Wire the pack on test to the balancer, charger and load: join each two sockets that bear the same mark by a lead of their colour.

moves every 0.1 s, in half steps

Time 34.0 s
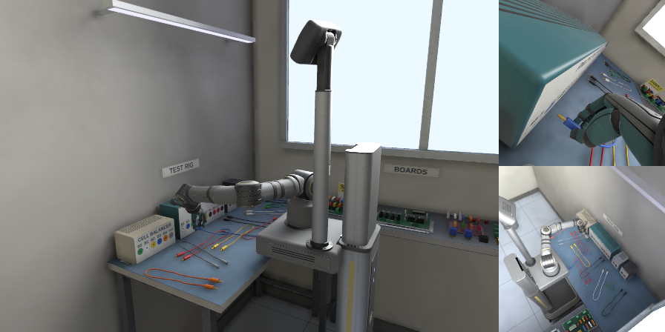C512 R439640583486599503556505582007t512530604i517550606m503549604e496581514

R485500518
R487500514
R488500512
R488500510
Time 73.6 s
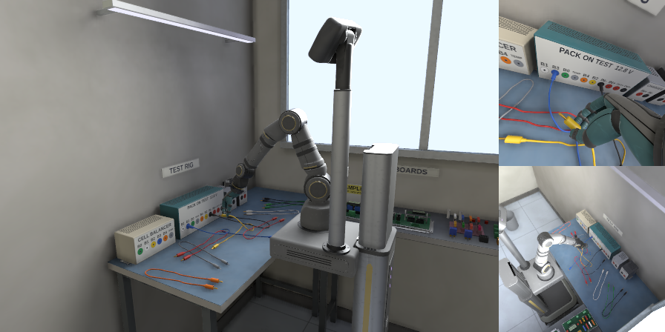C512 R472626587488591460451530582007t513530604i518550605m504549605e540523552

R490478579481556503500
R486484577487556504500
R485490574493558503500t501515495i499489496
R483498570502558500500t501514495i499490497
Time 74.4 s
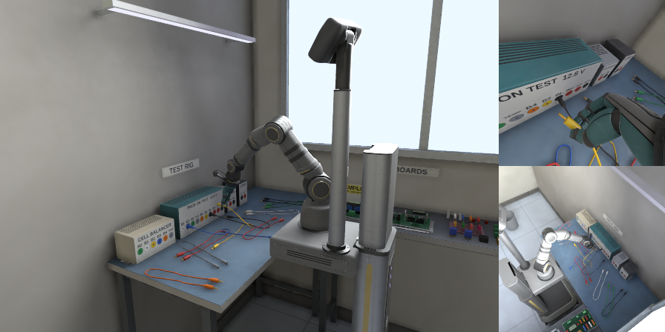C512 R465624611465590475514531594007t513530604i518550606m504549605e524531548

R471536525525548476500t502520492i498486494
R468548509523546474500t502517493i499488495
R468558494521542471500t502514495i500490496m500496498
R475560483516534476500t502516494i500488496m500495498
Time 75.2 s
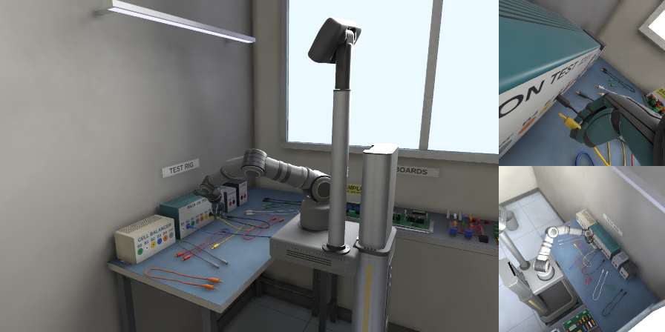C512 R458640611484599504554505584006t513530604i518550606m504549605e503559535

R500504498
hold
hold
R486500508495502495500
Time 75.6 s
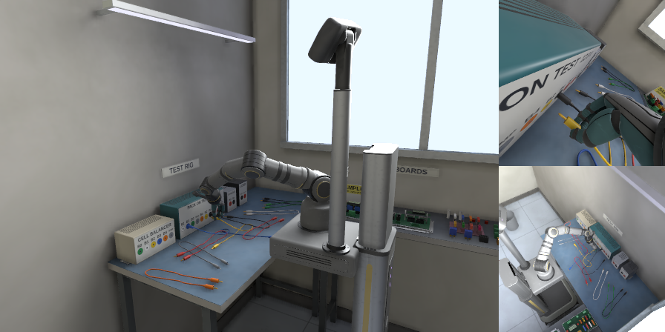C512 R458640611484599504554505584007t513530604i517550605m504549605e503559535

R475500514492502490500
R471500517492502490500
R479500515t502516494m500495498
R486500512t502515495
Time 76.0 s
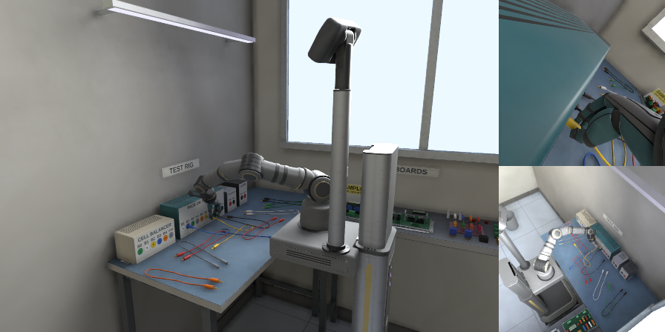C512 R453640613489599500556506583007t513530604i517550606m503549605e501563541

R488500510
R488500508
R488498508
hold
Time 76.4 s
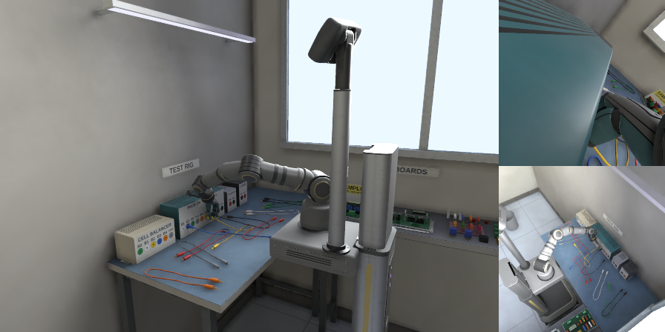C512 R452641614489599500556506583007t513530604i517550605m503549605e500565543

Rt502516494
R498500502t502518493i500488495
Rt503519492i500486495m500494498
Rt503520491
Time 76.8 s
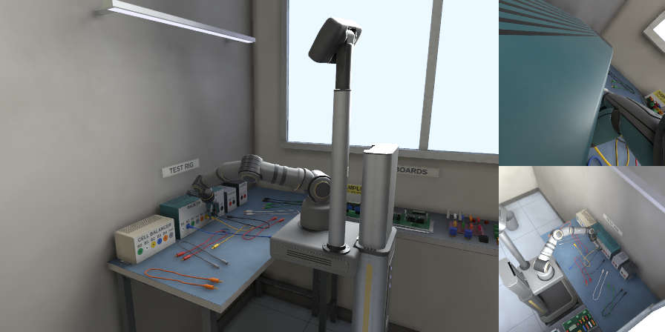C512 R451641614489599500556506583006t512531604i519550606m503549605e500565543

Rt503523490i498484494m501492497
R493498505t504526488i498481492m501491496
R489498506t504527487i498480491m501490495
R484498509
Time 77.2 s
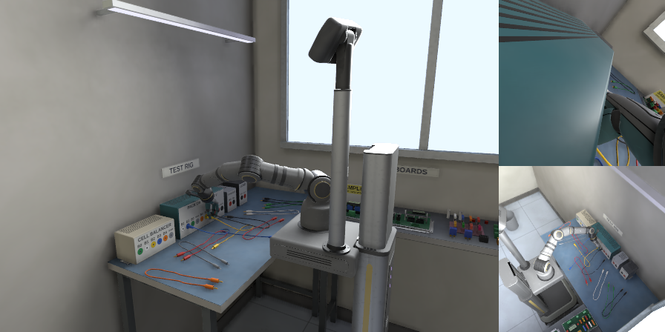C512 R451640615489599500556506583006t512531604i517550606m503549605e500566544

R484500509
R482498507
R481498507
R479496506
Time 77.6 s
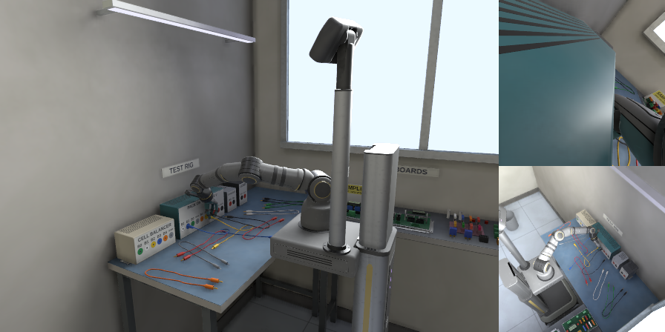C512 R450640616490599500556506582006t510531604i521549606m503549605e500568546

R479496506
R477498504
hold
R485502503
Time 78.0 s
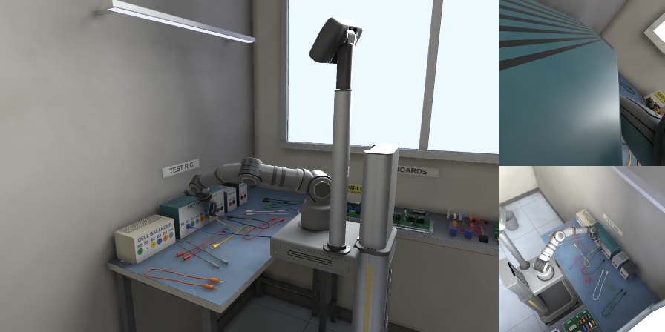C512 R449640616490600500557506582006t510532604i521550606m503549605e499569547

R491500503502496502500
R496500501
R500500500
R504500499
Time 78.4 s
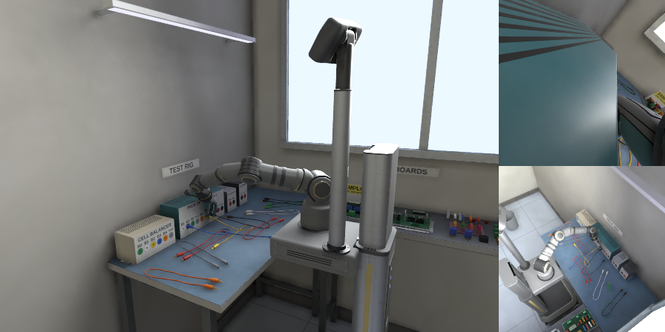C512 R449640616489599501556505583006t511531604i522550606m503549605e499568546

R507500497
hold
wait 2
R502498500
Rt503520491i495486494m500494497
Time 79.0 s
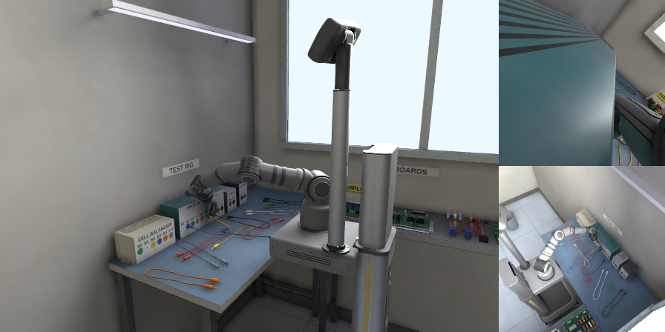C512 R449640616489599501555505583006t512531604i522549606m504549605e500567545

R504496499t501504497i496496497m500502499
R509492495t500493500i496505499m500506500
R516482493t500492500i498506499m500507500
R522470490t500492501
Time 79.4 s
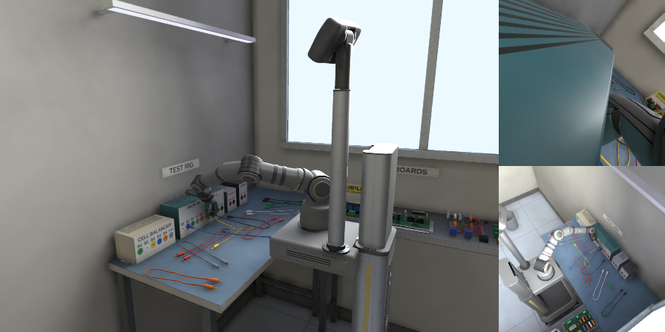C512 R450639615489599501555505583014t513526604i518553605m503553605e500565544

R538464480500496502500t500496501i499503501
R554466471498494502500
R561474468498494502500
R552482473498494502500t500501500i500499500
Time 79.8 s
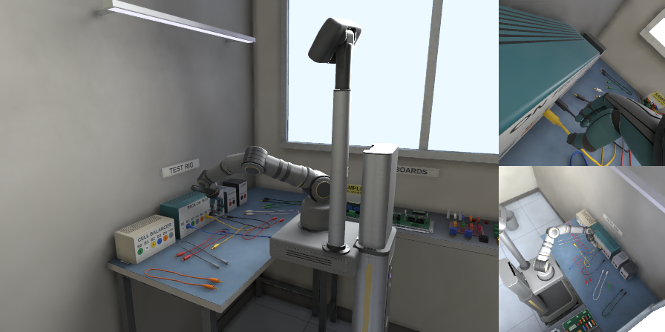C512 R458634611488599500553507585022t513522605i517556606m503556605e504555537

R531492485e515478472
R513496494e507494485
hold
hold
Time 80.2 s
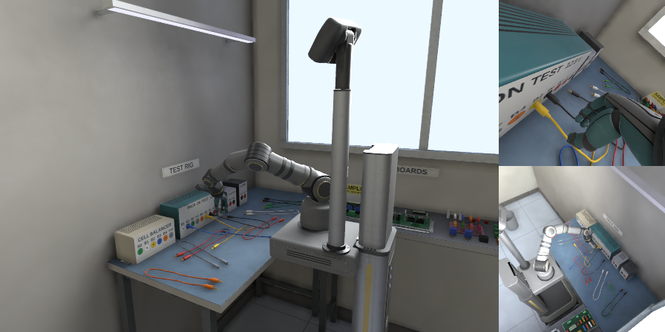C512 R462633608487599499551507586020t513523605i517556606m503556605e506552533

hold
R494488487500492500500m500499501
R485478469500480500500
R472472442502464500500m500499500
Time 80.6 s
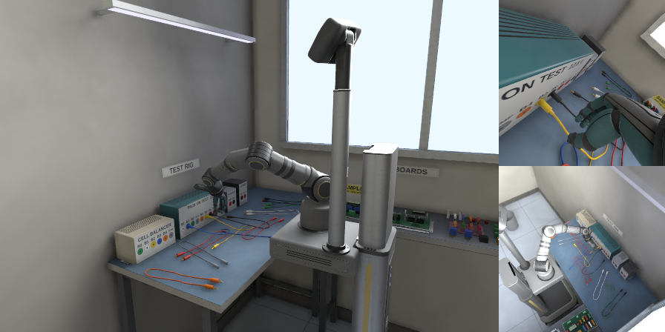C512 R461631606487599498547507588020t513523605i517556606m503556606e508551532

R463476420502452498500
R456484405502444498500
R451490398502440498500
R449496398502440500500
